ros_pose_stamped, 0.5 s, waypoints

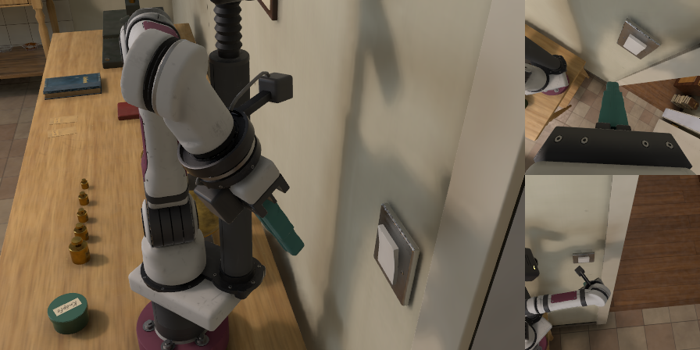R 116 282 1238, -41 24 -88, 32 94 11, 0. Camera 508 493 1626, -70 -44 -56, -53 85 0
pose: {position: {x: 0.1161, y: 0.2824, z: 1.2380}, orientation: {x: -0.147, y: -0.958, z: -0.093, w: 0.228}}
gripper: {position: 0.0000}

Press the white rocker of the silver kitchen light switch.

pose: {position: {x: 0.1000, y: 0.3078, z: 1.2281}, orientation: {x: -0.276, y: -0.837, z: -0.175, w: 0.439}}
gripper: {position: 0.0004}
